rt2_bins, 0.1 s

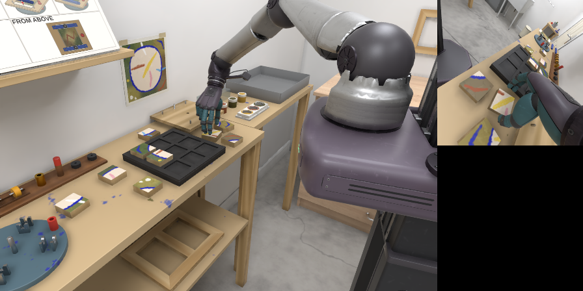R 467 -364 907, 0 0 -100, 8 100 0, 65, tips 15 7 124, 24 87 125, 6 86 126, -10 40 66, -21 39 59. Base. Camera 153 585 1385, 25 -84 -49, -95 -30 2

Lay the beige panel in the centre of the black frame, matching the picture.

0 128 128 124 128 128 128 82 128 128 128 128 128 128 128 128 128 128 128 128 128 128 128 128 128 128
